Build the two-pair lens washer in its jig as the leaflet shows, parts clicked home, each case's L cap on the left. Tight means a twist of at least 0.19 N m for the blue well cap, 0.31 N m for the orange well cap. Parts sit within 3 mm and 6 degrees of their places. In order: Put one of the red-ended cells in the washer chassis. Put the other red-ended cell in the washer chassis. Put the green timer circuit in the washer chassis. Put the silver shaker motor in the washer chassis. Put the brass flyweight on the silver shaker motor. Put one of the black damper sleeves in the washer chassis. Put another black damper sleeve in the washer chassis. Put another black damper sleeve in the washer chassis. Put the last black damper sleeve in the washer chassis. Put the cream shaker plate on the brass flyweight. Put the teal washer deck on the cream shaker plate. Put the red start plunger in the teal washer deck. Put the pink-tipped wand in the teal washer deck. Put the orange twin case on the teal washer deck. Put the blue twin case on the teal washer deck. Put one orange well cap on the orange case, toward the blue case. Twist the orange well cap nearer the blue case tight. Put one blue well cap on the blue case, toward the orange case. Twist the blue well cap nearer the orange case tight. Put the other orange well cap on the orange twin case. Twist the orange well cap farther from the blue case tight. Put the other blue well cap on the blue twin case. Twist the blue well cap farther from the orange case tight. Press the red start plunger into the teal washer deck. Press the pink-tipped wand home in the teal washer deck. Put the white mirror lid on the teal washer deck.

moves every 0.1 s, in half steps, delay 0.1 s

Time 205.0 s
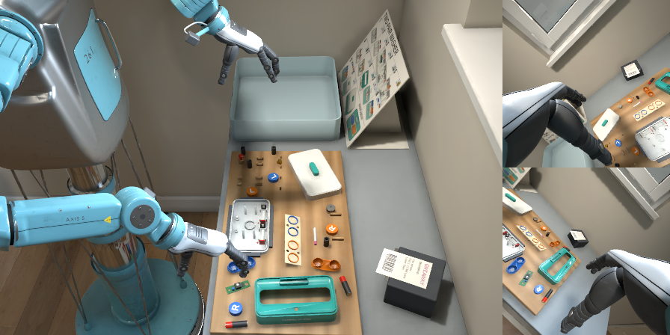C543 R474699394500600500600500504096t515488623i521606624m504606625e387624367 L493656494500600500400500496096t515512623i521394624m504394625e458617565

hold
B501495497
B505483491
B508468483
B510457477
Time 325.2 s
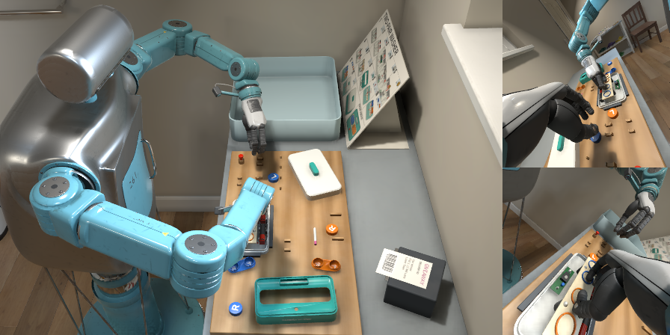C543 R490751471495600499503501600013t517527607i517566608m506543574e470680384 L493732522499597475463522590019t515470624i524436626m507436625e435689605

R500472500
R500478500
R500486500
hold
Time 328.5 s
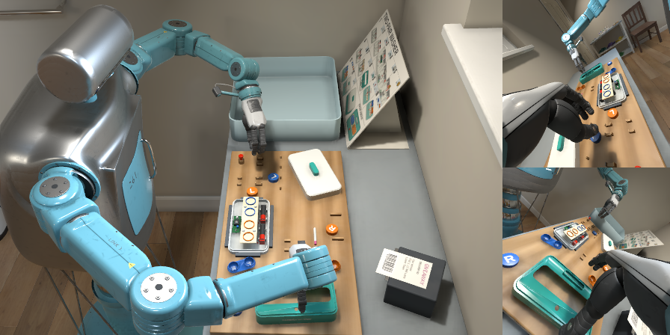C543 R518737412500600500498500600096t515479618i521615619m504615620e457679363 L493732522499597475463522590019t515470624i524436626m507436625e435689605

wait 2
R494524499
R490548499
R490558499
R494554499
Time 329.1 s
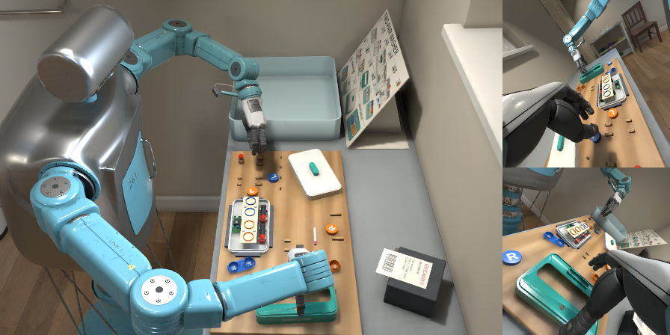C543 R516743412500600500498500600096t515479618i521615619m504615620e456683363 L493732522499597475463522590019t515470624i524436626m507436625e435689605

R497542499
R500528500
hold
R500504500
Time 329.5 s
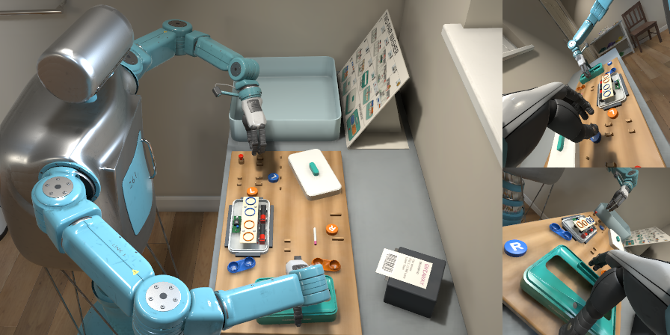C543 R516752412500600500498500600096t515479618i521615619m504615620e456686364 L493732522499597475463522590019t515470624i524436626m507436625e435689605

R500500500
Rt500504503i500494504m500495503
hold
Ri500492504m500495503
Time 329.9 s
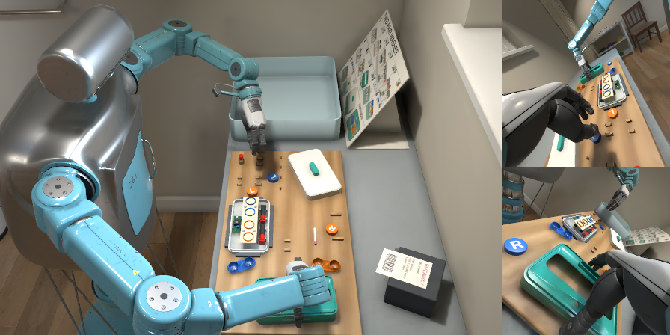C543 R516752412500600500498500600096t515481620i521612622m504612622e456686364 L493732522499597475463522590019t515470624i524436626m507436625e435689605

Rt500504503i500491504m500495503
Rt500505502m500495502
Rt500505502i500499500m500495501
Rt500504501m500495500
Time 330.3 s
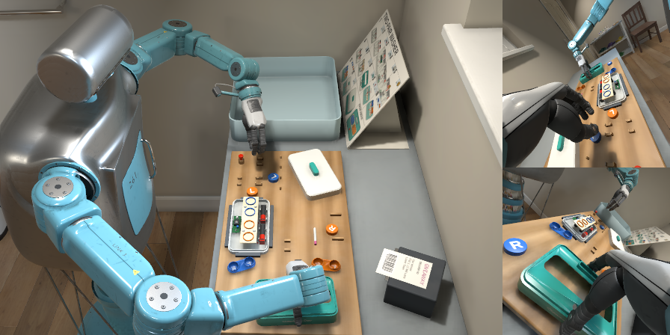C543 R516751412500600500498500600096t515483621i521605625m504606625e456686364 L493732522499597475463523590019t515470624i524436626m507436625e435689605

Rm500495500
Rm500494500
Rt500502501m500494501
Rt500506502i500495502m500498501
Rt500520505i500488504m500494501
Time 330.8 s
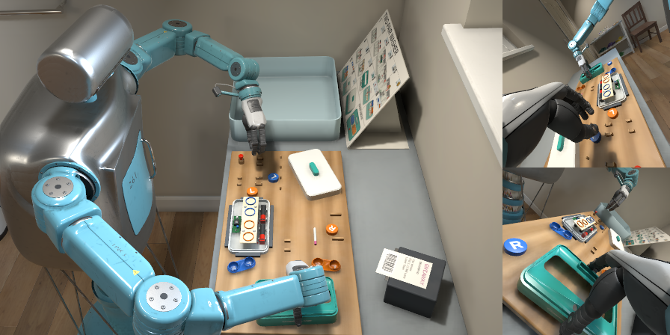C543 R516751412500600500498500600096t515483621i521603625m504601625e456686364 L493732522499597475463522590019t515470624i524436626m507436625e435689605

Rt501534505i499481504m500490500
Rt501538504i499478504m500487500
hold
Rt501536504i499477504
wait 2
R500484500e501484497
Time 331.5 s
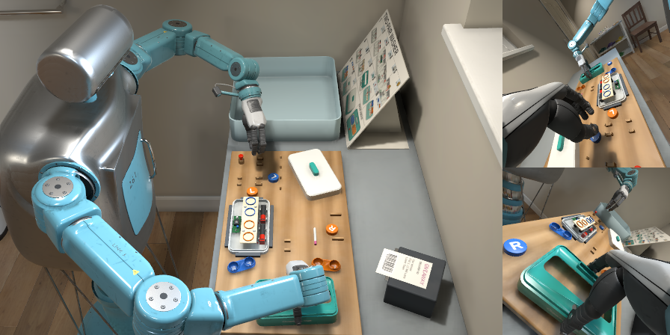C543 R516751412500600500498500600096t515485622i521603625m504600625e456686364 L493732522499597475463523590019t515470624i524436626m507436625e435689605

R498462504500504500500
R491442526499520498500
R481438547499536498500
R473458561500550500500e475458473
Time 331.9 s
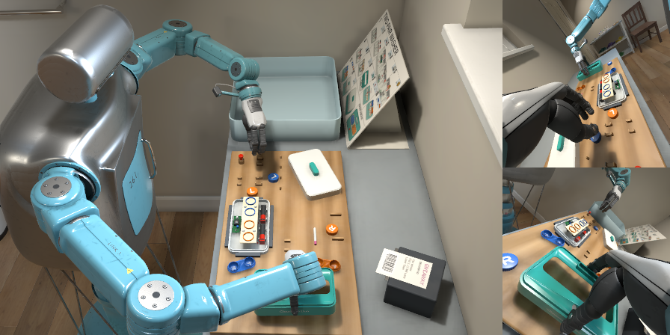C543 R514741417500600499512501599096t515485622i521603625m504600625e453679360 L493732521499597475463523590019t515470624i524436626m507436625e435689605

R470484570500556500500e484458484
R468498574501558502500e494462494
R470500570503554501500
R470500566503550501500e512484511
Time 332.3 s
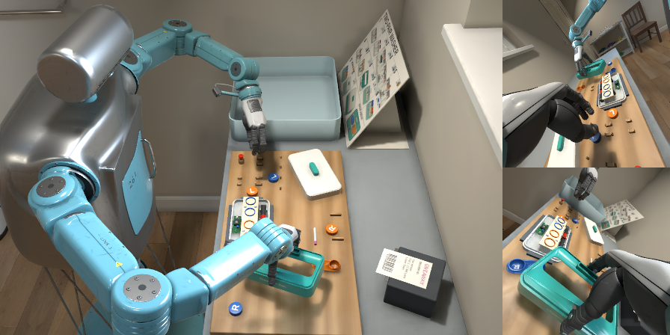C543 R507739432500600499551501586096t515485622i521603625m504600625e452671359 L493732522499597475463523590019t515470624i524436626m507436625e435689605

R470500563501550502500e518506517
R471500565500554500500
R473498571500558500500
R472498577502562499500
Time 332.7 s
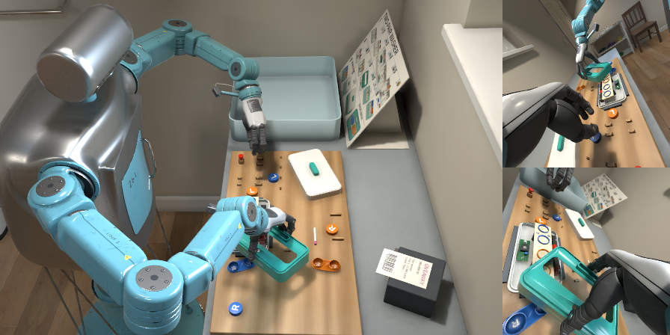C543 R501739446499600499579501561096t515485622i521603625m504600625e458674365 L493732521499597475463522590019t515470624i524436626m507436625e435689605

R467498587502570499500e571528595
R461500596502578499500e579528630
R462504590502572499500e568530642
R470510573499560498500e545532629
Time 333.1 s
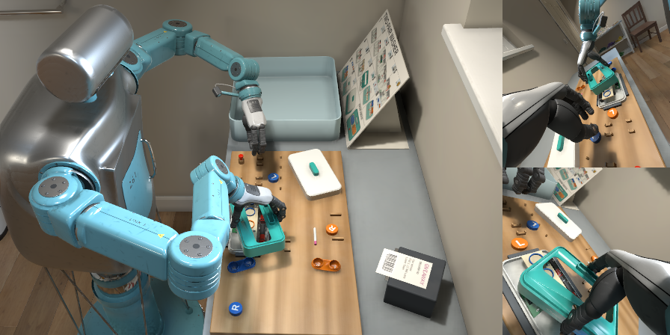C543 R493739466500600500599500513096t515485622i521603625m504600625e473680389 L493732522499597475463522590019t515470624i524436626m507436625e435689605

R482526541500538500500e520532580
R492534517500516500500e504526535
R498526504
hold
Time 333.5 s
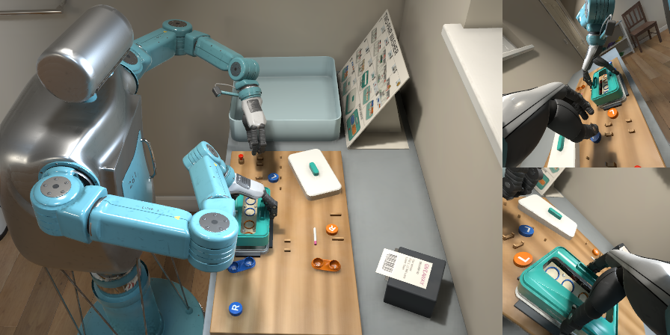C543 R490745471500600500600500495096t515485622i521603625m504600625e475686401 L493732521499597475463522590019t515470624i524436626m507436625e435689605

hold
hold
hold
R499506496506500498500
R497512492511500498500
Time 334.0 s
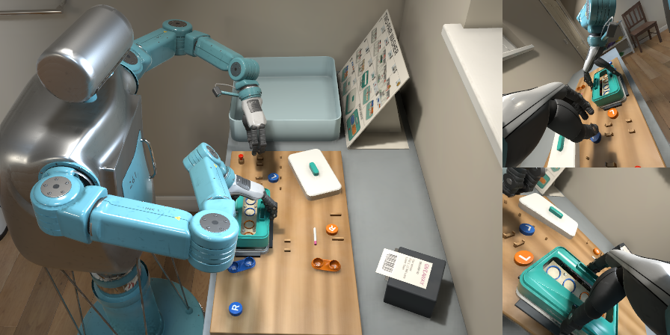C543 R490745471501600501600500495096t515485622i521603625m504600625e475686400 L493732522499597475463523590019t515470624i524436626m507436625e435689605

R497516495
R499516498
R500512500
R500504500
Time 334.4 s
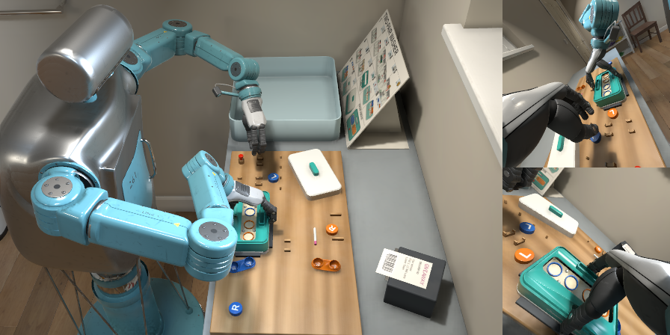C543 R490748471501600505600499495096t515485622i521603625m504600625e474688398 L493732522499597475463523590019t515470624i524436626m507436625e435689605

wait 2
R500508500t501552501i499468504m501483500
R500516500t501557499i499465503m501481499
R500522500
R499526498500500500500t503557499i499464503m500481499
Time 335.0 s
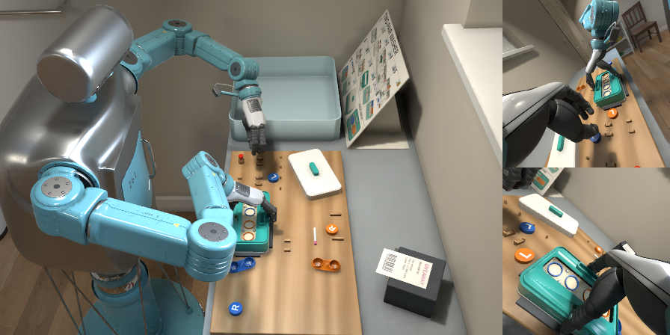C543 R490748471501600505600499495096t514485622i521603625m504600625e474689398 L493732521499597475463523590019t515470624i524436626m507436625e435689605

R499528498
hold
hold
R499512498
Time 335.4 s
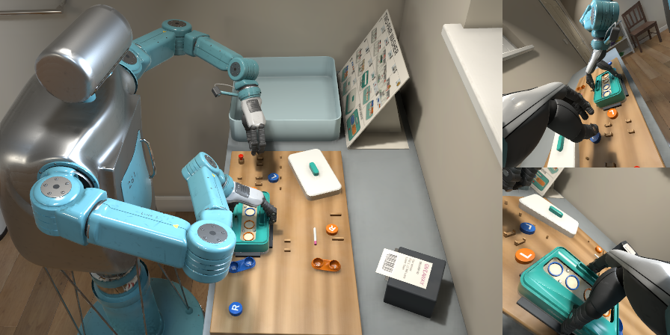C543 R490749471501600506600499495096t514485622i521603625m504600625e474689397 L493732521499597475463522590019t515470624i524436626m507436625e435689605

R499502498t502546503i499473504m501486500e503494505
R500500500t500514503i500491502m500495500
Rt500499500i500501500m499500500
Rt500498499i500502499m500501500
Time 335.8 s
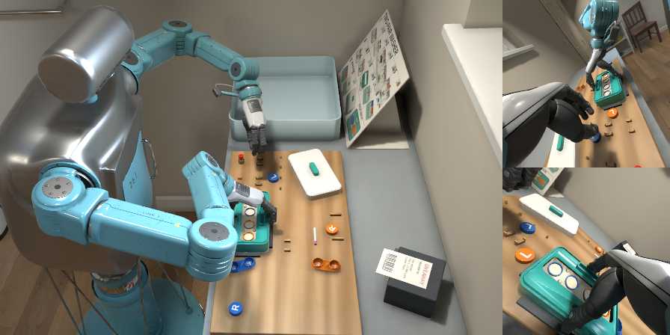C543 R490749471501600505600500495096t514485622i521603625m504601625e474688398 L493732522499597475463522590019t515470624i524436626m507436625e435689605

Rt500498499i500502499m500502500
R500500500t500500499i500503499m500503500
Rt500497498i500507497m500507499
Rt499495496i500513493m500512496
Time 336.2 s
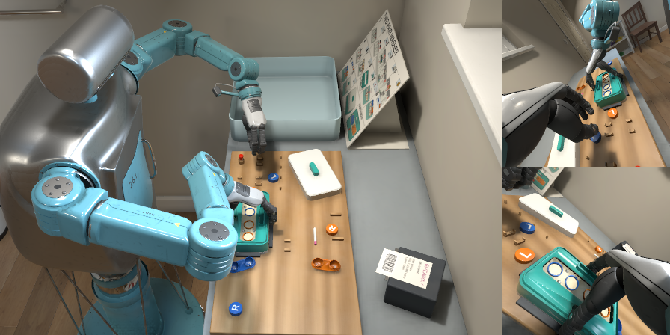C543 R490749471501600505600499495096t514480620i521604625m504603625e474688398 L493732522499597475463523590019t515470624i524436626m507436625e435689605

Rt500495496i500509495
Rt501499499i500506496
Rt501503502i500504497m501502498
Ri500504497
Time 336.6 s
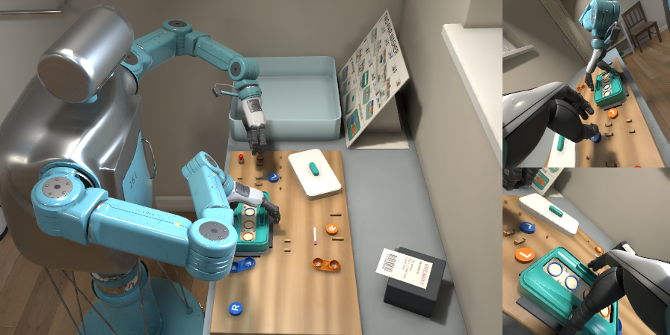C543 R490749471501600505600499495096t515477618i521610622m504614622e474688398 L493732522499597475463522590019t515470624i524436626m507436625e435689605

hold
hold
Le501488502
Le504480502
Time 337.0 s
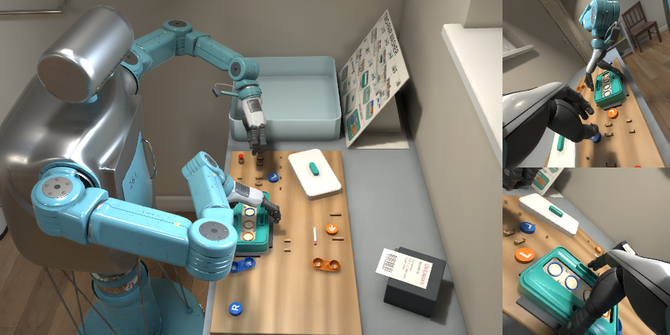C543 R490749471501600505600499495096t515479618i521611622m504614621e474688398 L493732521499597475463522590019t515470624i524436626m507436625e436688605

Ri501504497 Le504478502
Rt501500500i501504497 Le504480502
hold
Ri500504497 L500500500498500501500
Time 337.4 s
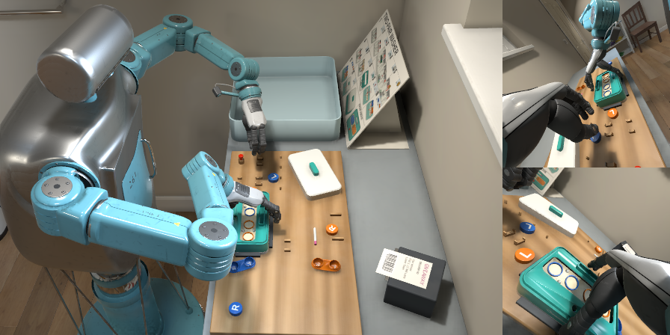C543 R490749471501600505600499495096t515480619i521611622m504614620e474688398 L493732522499597475463522590019t515470624i524436626m507436625e436684605

Ri500504497
Ri500504497
Ri500504497
Ri500504497
R500490500500498500500i500504497 L494502506504498499500t500504500i500497500m500496500
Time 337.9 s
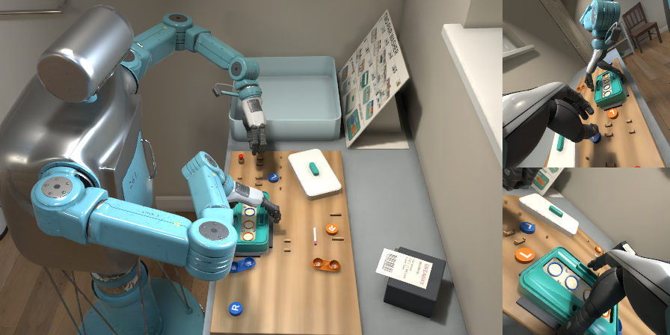C543 R490749471501600505600499495096t515480619i521611622m504614620e474688398 L493732522498597475463523590019t515470624i524436626m507436625e436684605

R501466497i500504497 L484506523512496499500
R500450478502488499500t500505503i500491504m500496503 L473510539520492501500i500497500m500497500
R498456439506462498500t500510505i500485503m500490505 L465514552527490501500
R496468404509440496500t500512505i501485502m500488504e427456333 L463512553529490500500
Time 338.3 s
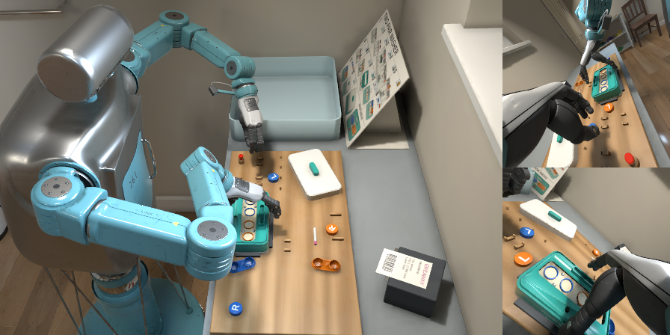C543 R490741468501600506600498503096t515481620i521605624m504613622e471683387 L489734528499599485459513590026t515474624i524433626m507433625e430681608

R494478386513428494500t500512503i501489500m500488502e385458320 L472510541523492499500
R494482391512430492500t500510502i500490500m500489501e366462342 L483506528516496499500
R495484410509442492500i500487500m500487500e382464391 L491504516
R496488428508454494500t500504500i500488500m500488500e407468432
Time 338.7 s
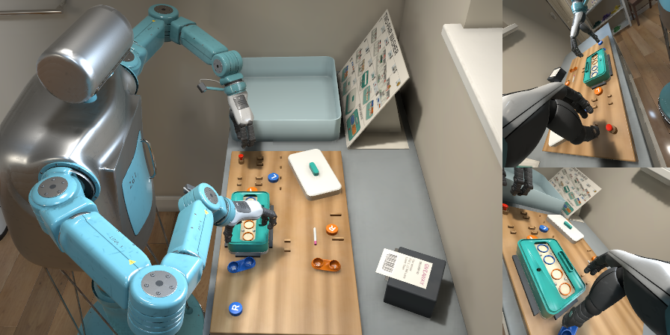C543 R489737445501599514586492550082t516496624i521589626m504597625e447674354 L484736537500600500455500589026t515474624i524433626m507433625e425678609

R498490436508458494500t500507500i500489500m500488500e425468456
R499490441507462493500t500511500i500489500m500488500
R501492447507466493500t500511500i500495500m500488500
R501494451506468494500t500511500i500496500m500488500
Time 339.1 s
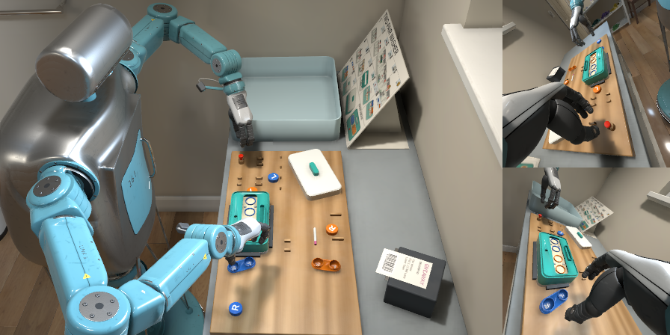C543 R488734432501598520567484572058t516505625i521574626m505582625e433668347 L484736537500600500455500589026t515474624i524433626m507433625e425678609

R501492454504470492500t500510500i500498500m500495500
R497492459504472492500t500511500m500495500e468530488
R497494466504476495500t499500500i500498500m500499500
R499496481t500512498i500491498m500493499
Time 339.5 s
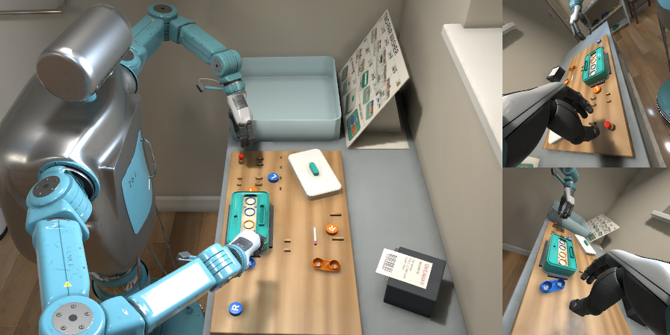C543 R488733422502597524550478584040t515517625i521571625m505573625e425673344 L484736537500600500455500589026t515474624i524433626m507433625e425678609

Rt500502500i500501500m500499500
Rt500503500i500501500m500499500
Rt500500501i500505501m499502501
Rt500501500
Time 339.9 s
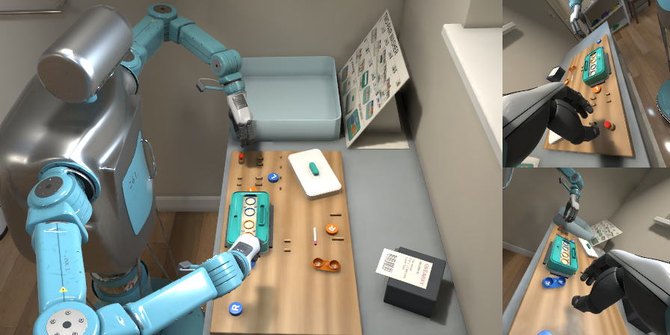C543 R488732421501597525547477585034t515521625i521570625m504570625e425673344 L484736537500600500455500589026t515474624i524433626m507433625e425678609

Rm500501500
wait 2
L496524498
L492546496501498502500
L491556497
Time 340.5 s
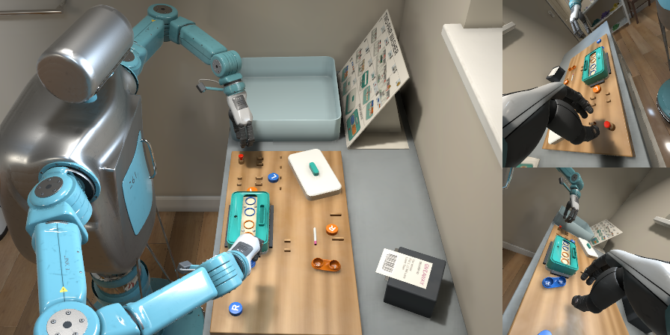C543 R488732421501597525547478585034t515522624i521571625m504571625e425673344 L483740536500600500455500589026t515474624i524433626m507433625e426680609

L493554497
L496542498
L499528498
L500514500
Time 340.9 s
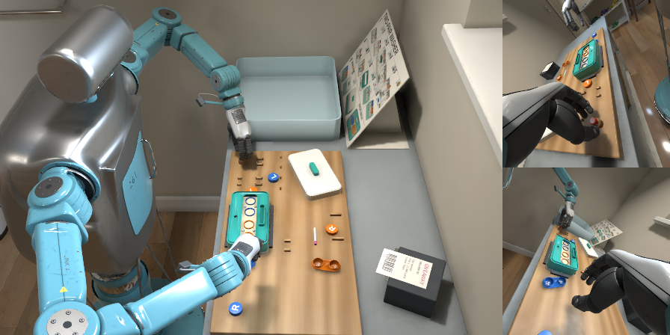C543 R488732421501597525547478585034t515522624i521571625m504571625e425673344 L482750536499600501454499589026t515474624i524433626m507433625e427682609

hold
hold
Lt500498500i500504500m500503500
Lt500496500i500506500m500505500
Lt500496500i500506500m500505500
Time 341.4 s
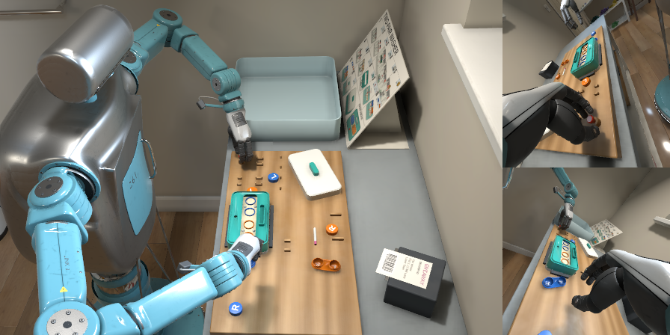C543 R488732421501597525547478585034t515522624i521571625m504571625e425673344 L482751536499600501454499589024t515473624i524435626m507434625e427682609

Lt500496501i500506500m500505500
Lt500497501i500506500m500505500
Lt500496500i500506500m500505500
Lt500494500i500507500m500506500
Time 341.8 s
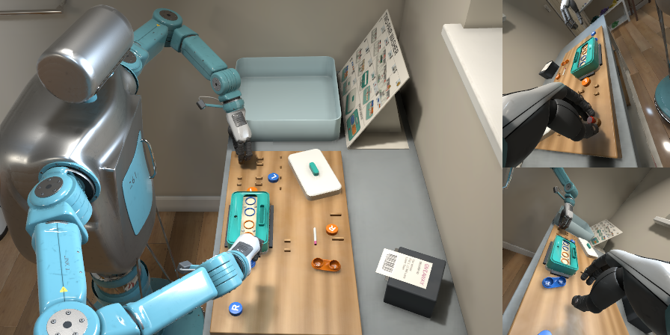C543 R488732421501597525547478585034t515522624i521571625m504571625e425673344 L482751536499600501454499589012t516469625i524442626m507440626e427682609

Lt500493499i500502499m500506499
Lt500498500i499503499m500501500
Lt500492497i499506497m499503498
Lt501488496i498509497m499505497
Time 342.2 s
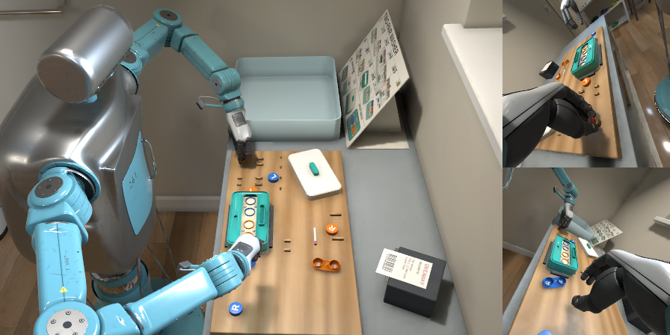C543 R488732421501597525547478585034t515522624i521571625m504571625e425673344 L482751536500600501454499589009t515467625i524443626m507443626e427682609

Lt501487496
hold
Li498509497
Lm500505498
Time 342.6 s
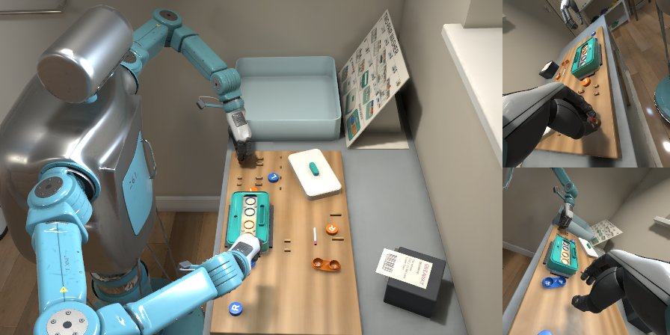C543 R488732421501597525547478585034t515522624i521571625m504571625e425673344 L482751536499600501454499589006t515465625i524444626m506444625e427682609

hold
hold
L500480500
L499456498
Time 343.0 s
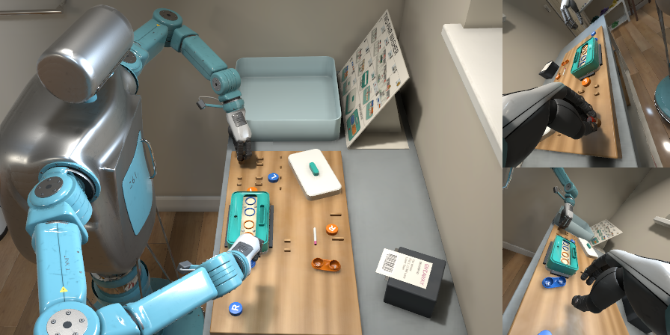C543 R488732421501597525547478585034t515522624i521571625m504571625e425673344 L482750536499600501454499589006t515466625i525445626m506444625e427682609

L499432488500494500500
L502424470500486500500
L509448438500470500500e544502487
L519480410500456500500t503487496e586526467
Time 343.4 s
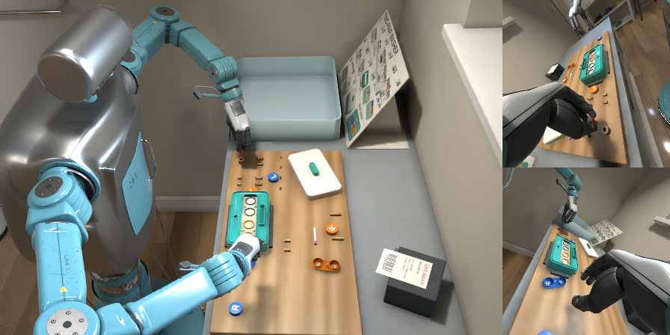C543 R488732421501597525547478585034t515522624i521571625m504571625e425673344 L483736531500600501447499585006t515466625i525445626m506444625e430680608

L529496389500450500500
L530500376500446500500t503485495i497509497m500506497
L514500373499444498500t503484495i497510497m500507497
L490500374499444498500t503483494i497511496
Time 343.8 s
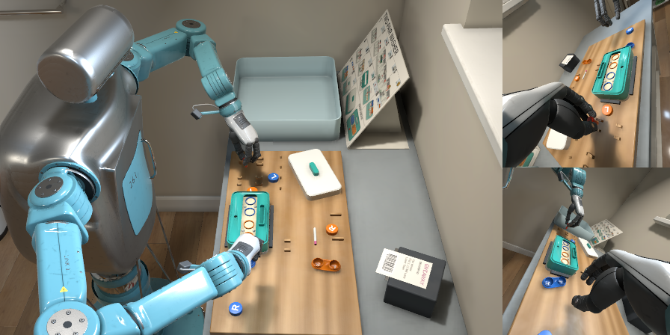C543 R488732421501597525547478585034t515522624i521571625m504571625e425673344 L488735507499600501420499560006t515465624i525445626m507444625e458692590

L471500387499446498500
L461500401500446500500e577540338
L469500407500450500500e563506342
L487500412499456498500e550474359
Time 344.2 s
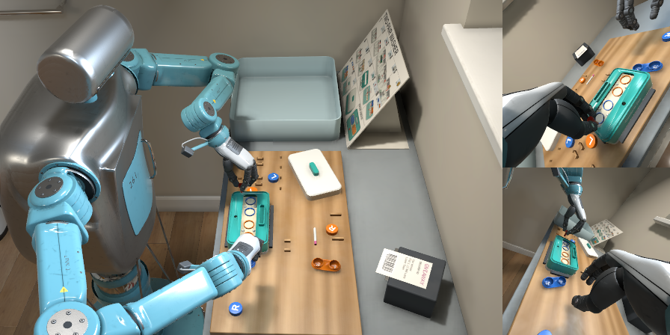C543 R488732421501597525547478585034t515522624i521571625m504571625e425673344 L482735484499600500403499524005t515465624i525445626m507444625e476700556

L497512437502470499500e531468402
L498522465500482500500e513478448
R498500501 L498518487e506490479
Lt503486495i497509496m499506497
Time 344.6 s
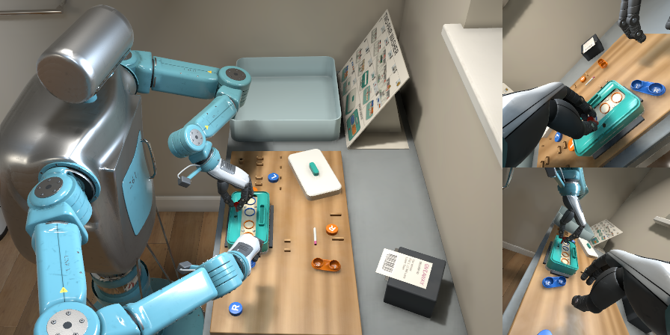C543 R488732421501597525547478585034t515522624i521571625m504571625e425673344 L481738472500600500400500504005t515465624i525445626m507444625e480695542

Lt502489497i497508497
Lm499505498
hold
hold
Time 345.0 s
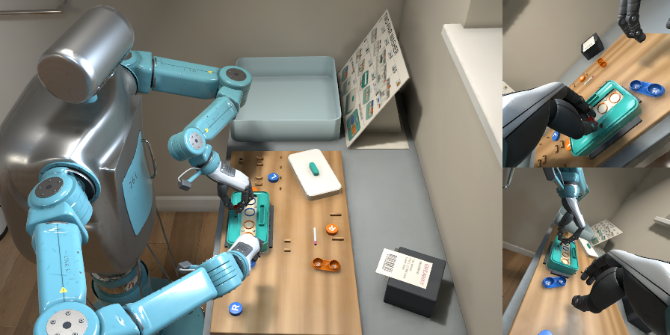C543 R488732421501597525547478585034t515522624i521571625m504571625e425673344 L481738472500600500400500504006t515466625i524445626m506444625e480695542

L498506497
L495512496499500503500e501494494
L495516496e503488498
L497518499e502490499
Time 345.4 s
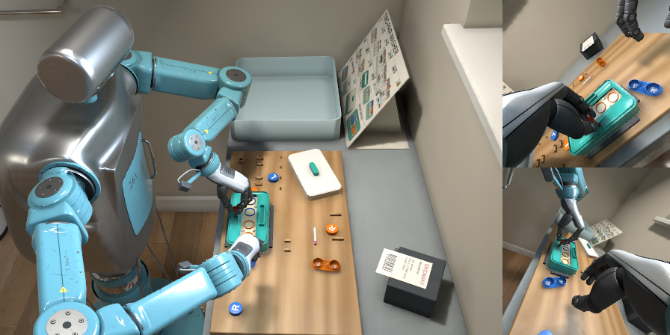C543 R488732421501597525547478585034t515522624i521571625m504571625e425673344 L480740471499600500400499504006t515466625i524445626m506445625e480694542

L498520501e500498500
L501518502
L501512502
hold
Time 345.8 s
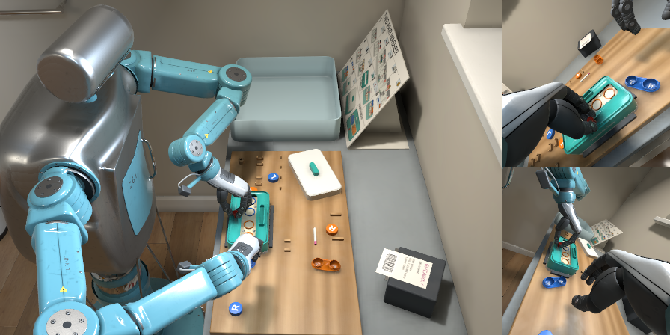C543 R488732421501597525547478585034t515522624i521571625m504571625e425673344 L480744472498600500400498504006t515466625i524445626m506445625e480694542

Lt502487496i498509497
Lt502485495i498510496m500505497
Lt502488496i499508497m500504498
Lt501496499i499503499m500502499
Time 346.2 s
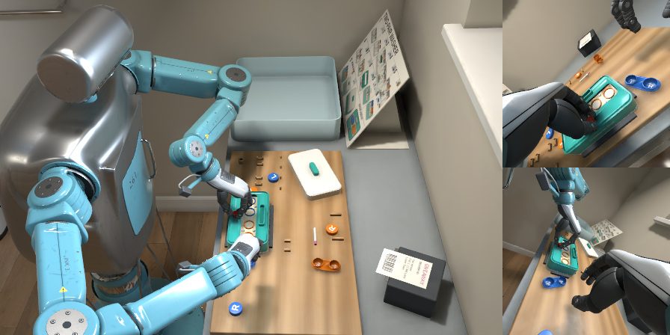C543 R488732421501597525547478585034t515522624i521571625m504571625e425673344 L480744472498600500400498504006t515465625i524445626m506444625e480694542

Lt500501500i499499500m500499500
Lt500502500i499498500m500499500
Lt500502500i499498500m500498500
Lt500503500i500498500m500498500
